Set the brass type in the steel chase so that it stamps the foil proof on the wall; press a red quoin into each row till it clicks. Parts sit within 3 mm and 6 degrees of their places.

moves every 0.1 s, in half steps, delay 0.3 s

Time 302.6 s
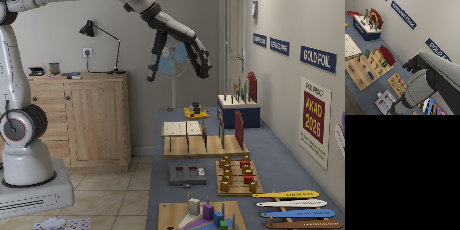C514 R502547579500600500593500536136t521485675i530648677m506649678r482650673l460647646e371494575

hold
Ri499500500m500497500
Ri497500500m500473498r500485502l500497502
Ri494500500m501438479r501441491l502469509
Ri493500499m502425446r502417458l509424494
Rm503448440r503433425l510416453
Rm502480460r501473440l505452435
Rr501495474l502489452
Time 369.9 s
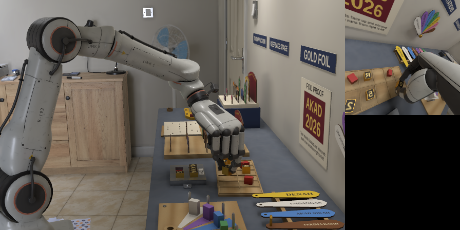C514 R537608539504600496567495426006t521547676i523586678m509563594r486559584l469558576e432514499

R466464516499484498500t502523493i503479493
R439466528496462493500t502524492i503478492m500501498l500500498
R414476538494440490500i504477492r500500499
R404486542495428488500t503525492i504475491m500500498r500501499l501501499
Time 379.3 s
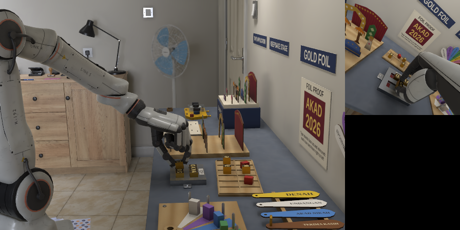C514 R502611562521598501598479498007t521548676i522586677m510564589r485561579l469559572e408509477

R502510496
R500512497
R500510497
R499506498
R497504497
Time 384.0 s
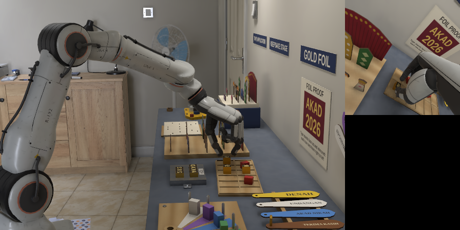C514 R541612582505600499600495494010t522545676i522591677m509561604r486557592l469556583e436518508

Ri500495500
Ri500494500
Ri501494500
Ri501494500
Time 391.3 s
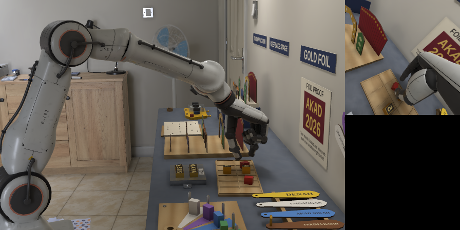C514 R554610569504600501589496545013t522542676i522591677m509562604r486557593l470556584e439516498

hold
R498506504500504500500t500503500i499498500
R499514508502506499500t500506499i500497499m500500499r500500499
R498520507502504499500t500502500i500498500m500501500r499500500
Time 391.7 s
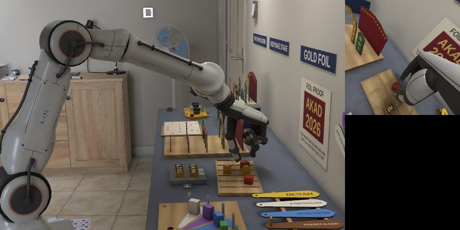C514 R554610569505600502590495544019t521538677i522594678m509561606r486557594l470555585e439516498

R497522500500502500500t500503500i500497500
R499518498t500504500i500497500
R499514498t500505500i500495500
R499506498t500505500i500496500r501500500
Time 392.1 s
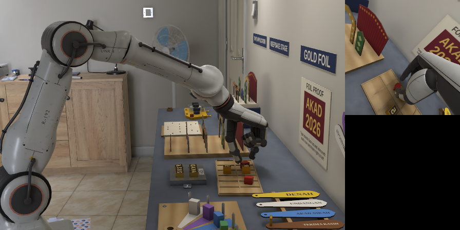C514 R554613571505600503591494542014t521542677i522592678m509562605r486557594l470555584e440516499

Rt500504500i500499500
Rt501509497i501491497m500499498r500500498l500500499
Rt502518494i503481494m500499495r500500496l501500496
Rt502526490i504474490r500500496
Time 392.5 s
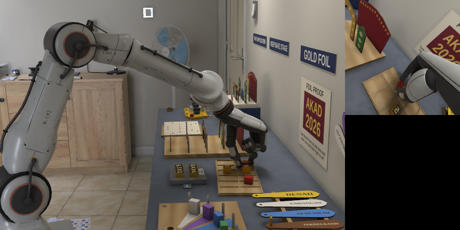C514 R554617571505600502591495541008t521546677i522589678m509562606r486557594l470555585e441517500

Rm500500495r500500496l501501496
R499494498i504474491m500500495r500500496l501501496
R499490498r500500496
R499482498m500500496r500501496l500501497
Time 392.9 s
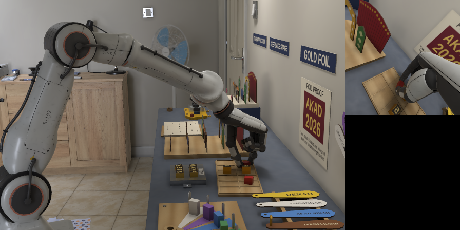C514 R554617571505600502591495541005t521548676i522587677m509562601r486557590l470556581e441517500

R499474498m500500496r500501496l500501497
R499466498
R499466498t503526491m500500496r499501497l500501497
R497478497
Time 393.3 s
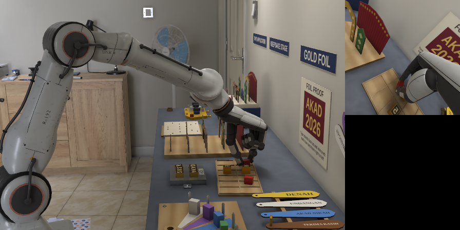C514 R554614571505600502591494541005t521548676i522587678m509562596r486557585l470557576e440517500

Rm500501497r499502498l500501498
R500498497
Rm500502498r500502499l500501499
R496494498
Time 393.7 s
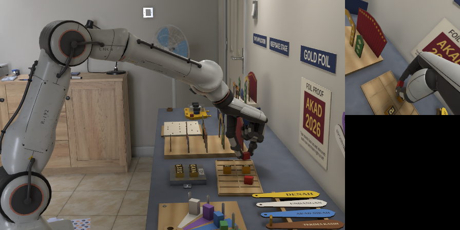C514 R554609571505600502591494541005t521548676i522587678m510562591r486558581l469559573e439516499

R486480499500502500500r500502499
R472466498502506499500
R449466499500512494500
R426476499499518493500
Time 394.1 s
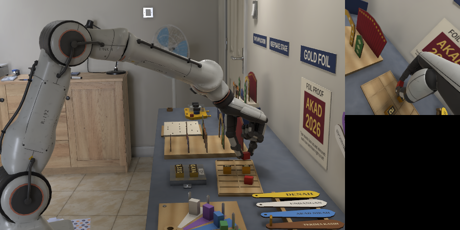C514 R554608571505600502591495541006t521548676i522587678m510564589r486560580l469560572e439516499

R416486500498522491500
R413492500496526493500
R406498501495532491500
R399504501495534488500
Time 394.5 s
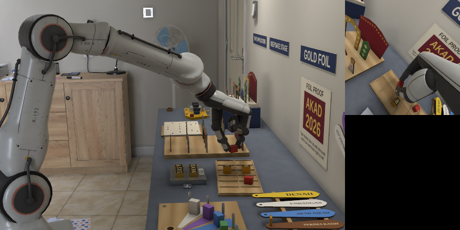C514 R542602571510600502595490531006t521548676i522587678m510564589r486561580l469560572e429512495

R398516503495530488500
R409530501495522494500
R442544499496512498500
R475548498
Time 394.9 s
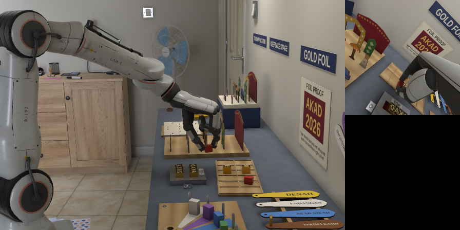C514 R522602571519598498598482509006t521548676i522587678m510564589r486561580l469560572e418510490

R496534498
hold
hold
hold
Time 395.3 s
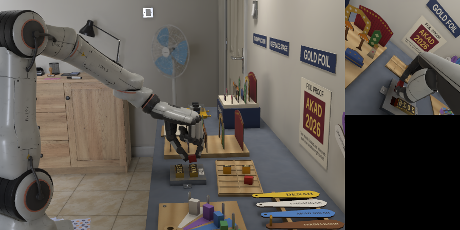C514 R512611571521598494598479502006t521548676i522587678m510564589r486561580l469560572e416510490

R499504493
R499508490498498501500
R499510490
R499508493
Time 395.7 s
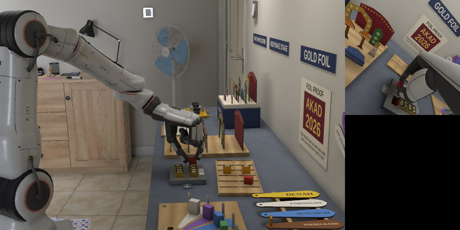C514 R512612571520598494598480502006t521548676i522587678m510564589r486561580l469560572e416510491

R499506496
R499504496
hold
R497502497
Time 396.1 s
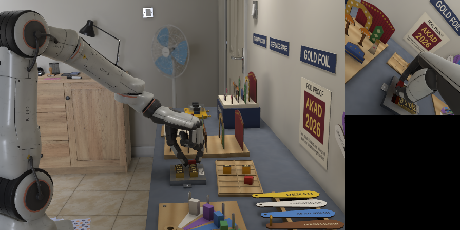C514 R512614570520598493598480503006t521548676i522587678m510564589r486561580l469560572e416510491

R496500498
R496500498
R496502498501500502500
R496502498501500504500
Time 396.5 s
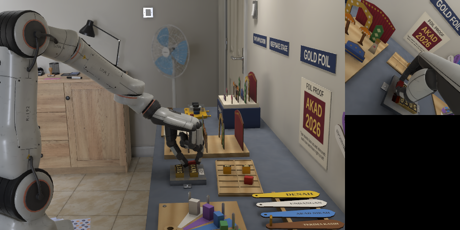C514 R512614570520598493598480503006t521548676i522587678m510564589r486561580l469560572e416510491

R499502496501500510500
R502504496503500516500
R505504496507500518500
R506504495509500516500t503524492i505473490
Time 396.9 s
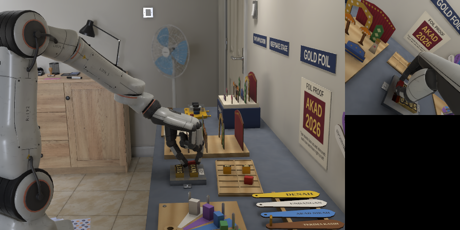C514 R511614570518598494598482503006t521549676i522588678m510564589r486561580l469560572e416510490

R505502496507500512500
R503502497505500506500
R502500499503500503500
R499500498
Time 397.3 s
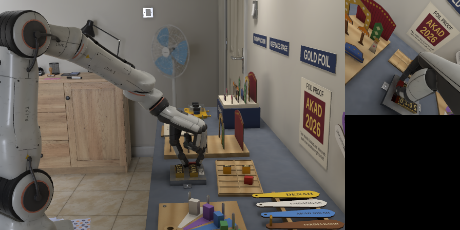C514 R512615570506600499600494502006t521549676i522587678m510564589r486561580l469560572e417510490

hold
hold
R500500500t502519494i502480493
Rt501506498i501493498
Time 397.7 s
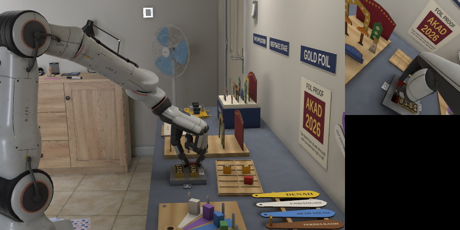C514 R513615570504600500600496502006t521549676i523587678m510564589r486561580l469560572e417510490

R501500502t500499500i500501500
R503500500i501501500
R504500499t501498500i500501500
Rt501498500i500502500
R502498499t501497500i500503500
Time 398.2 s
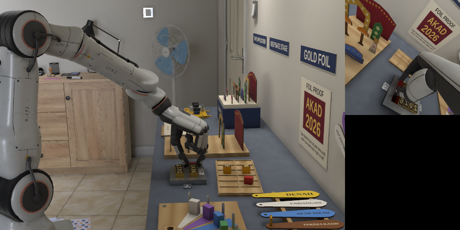C514 R513615570504600500600496502008t521547676i522589678m510564589r486561580l469560572e418510490

R502494499
R500482500t501489500i500507500m500498507r500500504l500499502
R499472498t500489500i499507500m499499508r500499506l501497507
R492468496501500502500t500492501m499500508r500498505l501498505
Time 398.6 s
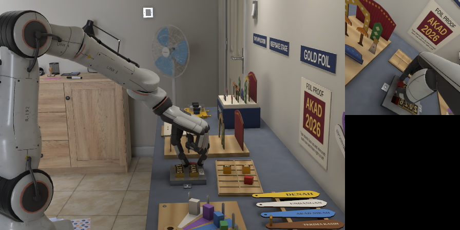C514 R513615570504600500600496502012t521545676i523591678m510564589r486561580l469560572e418510490

R485474497500500506500m500500508r500497508l501498507
R476484497499500508500m500499507l501499506
R471496496499502511500t500501500m500499505r500498505l501499505
R469504495499502511500r500500503
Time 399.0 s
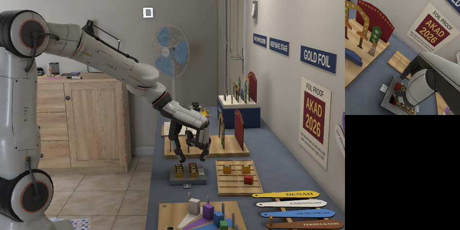C514 R513611570504600500600496502026t522534676i522599678m509563597r486560585l469557577e416510489

R473506496498502510500m500500502r500500502l500500501
Rl500500501
R496500498500500503500
hold
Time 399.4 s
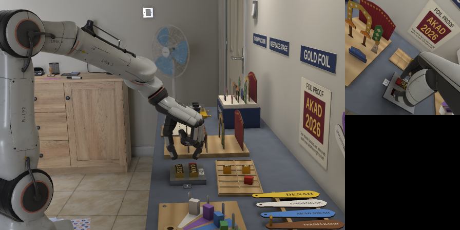C514 R507609570497600500600503501026t522533677i522600678m509562604r486557592l470556584e415509487

hold
R502504499
R502508499
R500510497
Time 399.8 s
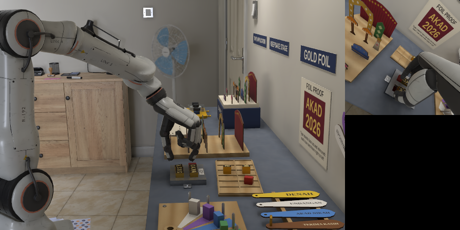C514 R504610569494600499600506501026t522534677i522600678m509562605r486557593l469556585e415509487

R499508496
R499506496502500499500
R499510493i499500500
R499514493
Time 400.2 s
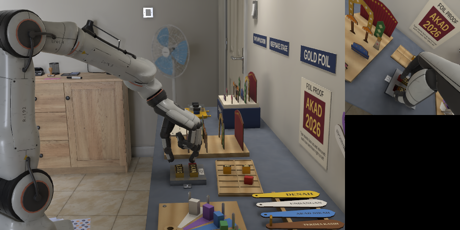C514 R505611569494600499600506501026t522534677i522600678m509562605r486557593l469556585e415510488

R499518493i499501500
R498524491
R497530490i499503500
R495536488
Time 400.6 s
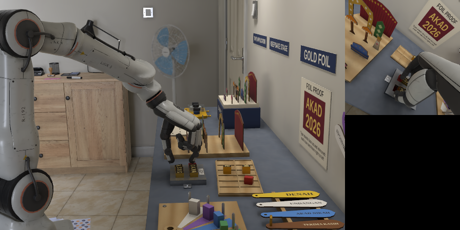C514 R505612569496600500600504501025t522534677i522598678m509562605r486557593l469556585e415509487

R494540487i498504501
R493546485i498505502
R493550485i498507503
R491554484
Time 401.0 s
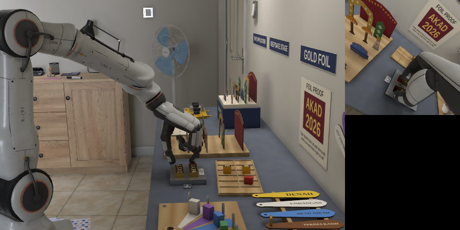C514 R506613569498600501600502502024t522534677i522596676m509562605r486557593l469556585e415509487

R491558484i497510504
R491558484i497511504
Ri497513504
Ri497515503
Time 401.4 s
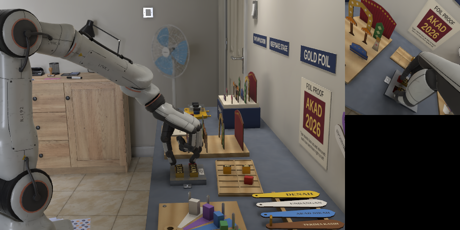C514 R506613569500600502600500502023t522534677i522594676m509562605r486557593l469556585e414509486

Ri496516503
R491558484i496517503
R491548486i496518503
R491536489i496519503
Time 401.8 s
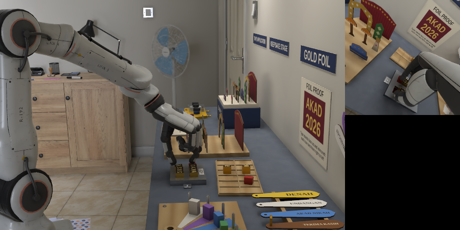C514 R506613569501600503600499502022t522534677i522593677m509562605r486557593l469556585e414509486

R494524492i496519503
R496512495i496518503
R499502498i496518502
R502490499i496516501
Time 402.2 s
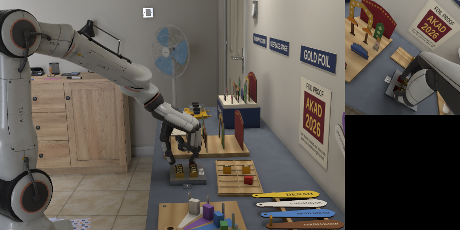C514 R505612569500600502600500502024t522534677i522597678m509562605r486557593l469556585e414509486

R504468499i497510500
R509448492i499501499
R541448474500506500500i502488499
R575466450500512497500i503487498
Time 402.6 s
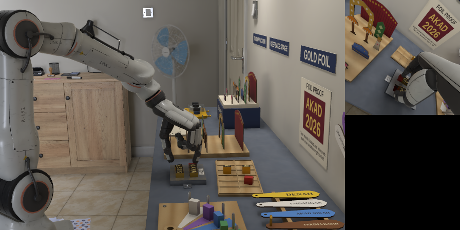C514 R505610569496600500600504501033t522534677i518613680m509562605r486557593l469556585e414510487

R599486435499520496500i502490499
R608496427499528493500i501495499
R608504427499532490500
R608508427498532488500t500503500i500496500
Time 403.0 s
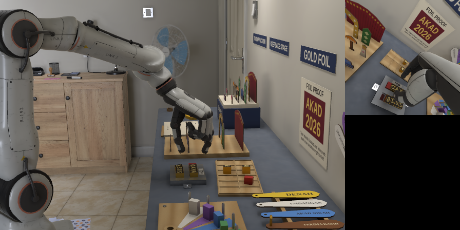C514 R516601562496600500600504495027t522534677i521603678m509562605r486557593l469556585e415509486

R604516431497526490500t500503499i500497499
R595526438497520490500t500512497i501488497m500500497r500500498l501500498
R563536457498512491500t500502500i500498500m499500500r500500501l501500500
R533540477t501509499i501492499m500500498r500500498l500500498
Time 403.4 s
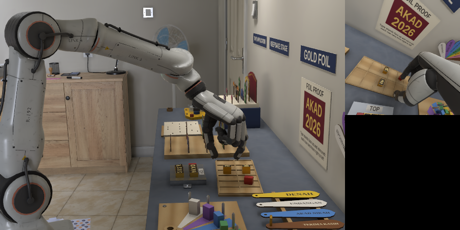C514 R539602547501600500596499473024t522535677i522598678m509562605r486557593l469556585e423511491

R509528492499502496500t501516496i502484496m500500496r500500496l500500496
Rt500499500i499500500m500500502r500500501l500500501
Rt499489502i498509502m500500503
Rt499487503i498512503
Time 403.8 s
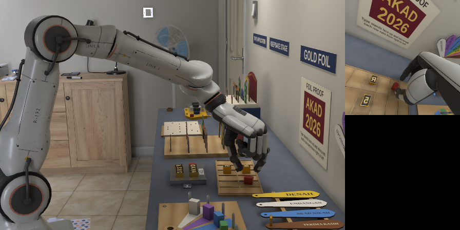C514 R551610539504600499594496466010t522545675i523590677m509562603r486557592l470556583e432513494

R500500500500502500500t499497501i499502501m500500501
R503502503500512500500t500505500i500497500m499500500r500500499
R505506506499524498500t500502500i500499500m500500501r499500500
R502514506499526498500
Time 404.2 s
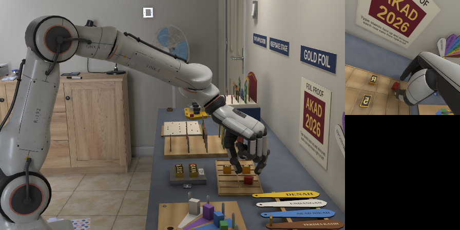C514 R551610539505600499594495466018t521539676i522594678m509562605r486557594l470556585e432513495

R501520504500520500500t500502500i500499500r500500501
R500522500500512500500t500504500i500496500
R499518498
R499510498t500504500i500496500
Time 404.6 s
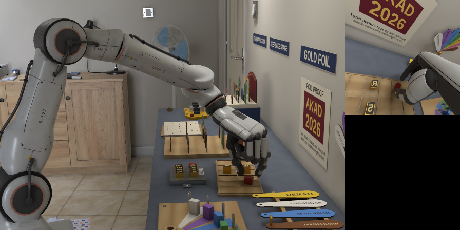C514 R552613540505600498587494451014t521542676i522593678m509562606r485557593l470556585e436515498

Ri500496500
Rt500503499i500497499m500500499
Rt501513496i502487496m500500496r500500497l501500497
Rt502522492i503478492m500499495r500500496
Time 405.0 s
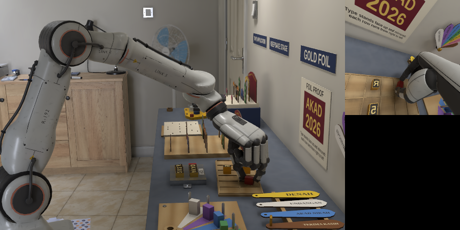C514 R553616540505600497585494448008t521546677i522589678m509562606r486557594l470556585e438516500

Rt502525491i504475491m500500495r500500496l501501496
R499494498t502525492m500500495r500500496l501501496
R499490498t502524492i504475491m500500495r500500496
R499482498m500500496r500501496l500501497
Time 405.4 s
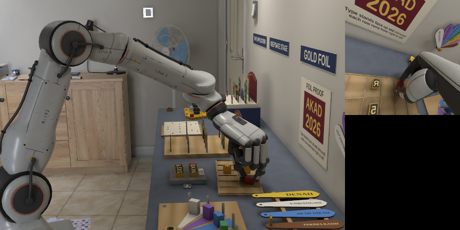C514 R553616540505600497586494448005t522548676i522587678m509561602r486557591l470556582e438516500

R499474498m500500496r500501496l500501497
R499468498m500500496r500501496l500501497
R497468497m500500496r500501496l500501497
R499478498m500501496r499501497l500501497
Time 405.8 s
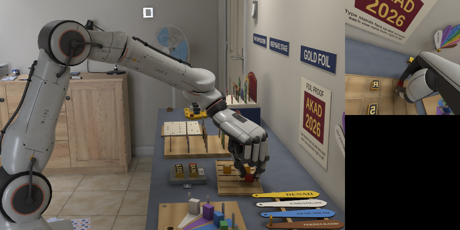C514 R553614540505600497586494448005t522548676i522587678m510562596r486558586l470557577e438516500

hold
Rm499502498r499502498l500501498
hold
R496496498
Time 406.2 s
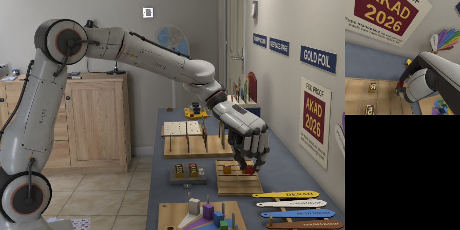C514 R553608540505600497586494448005t522548676i522587678m510563590r486559581l469559573e436515499

R484480506500498500500
R469462516499494498500
R437460537497486497500
R405472554493478495500
R388486563492468494500
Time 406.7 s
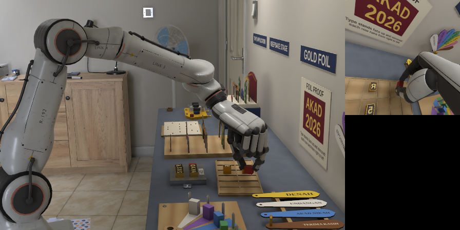C514 R551607541505600497586494449006t522548676i522587678m509564589r485560580l469560572e435515498

R384494567492460491500
R381500567494458490500
R379504568495460491500
R388518563498468494500
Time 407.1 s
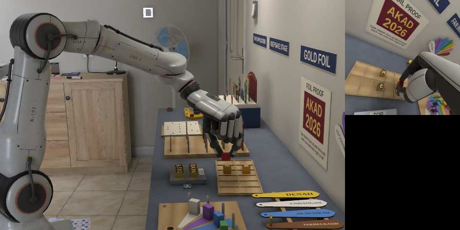C514 R534601552510599494593488464006t522548676i522587678m509564589r485560580l469560572e423511493

R406534553497478497500
R442548531500488500500
R476552512
R496534501
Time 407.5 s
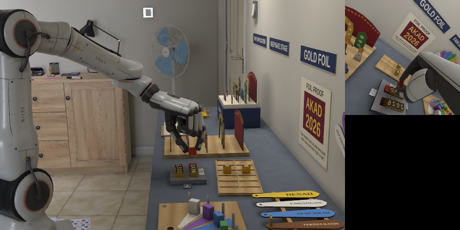C514 R509602566521598494597479492006t522548676i522587678m509564589r485560580l469560572e413509485

hold
hold
hold
R502506496498498501500
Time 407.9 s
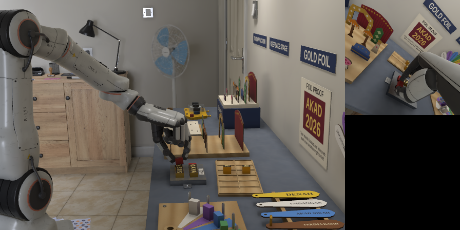C514 R502611571522597494598478497006t522548676i522587678m509564589r485560580l469560572e413509488

R504512492498496501500
R502512490
R501506492
R499506496
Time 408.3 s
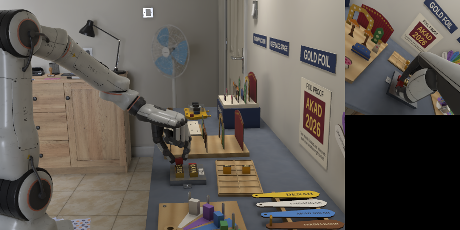C514 R502612571521598494598479498006t522548676i522587678m509564589r485560580l469560572e413509487

R499506496
hold
R497500497
R497502497
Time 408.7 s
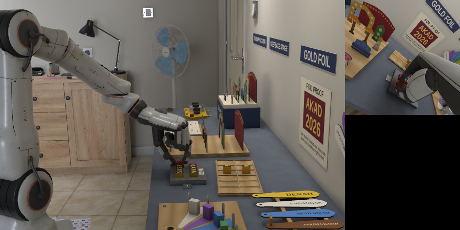C514 R502614570521598494598479499006t522548676i522587678m509564589r485560580l469560572e413509487

R496502498
R496502498500500503500
R497502497501500504500
R502502496502500509500
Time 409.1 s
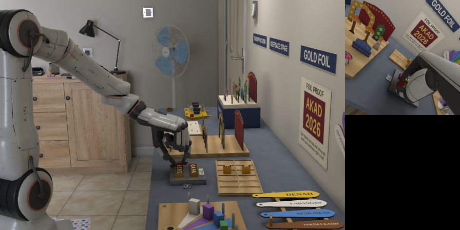C514 R501614570521598494598479499006t522548676i522587678m509564589r485560580l469560572e413509487

R505504496504498515500
R507504496506498516500
R507504496509500516500
R507502496507500512500t500524492r500501499
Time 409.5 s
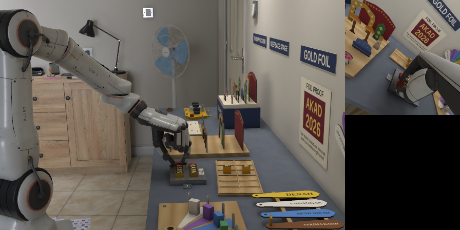C514 R501614570517598495598483498006t522549676i522587678m509564589r485560580l469560572e413509487

R505502496505500506500
hold
hold
R502498499500500500500
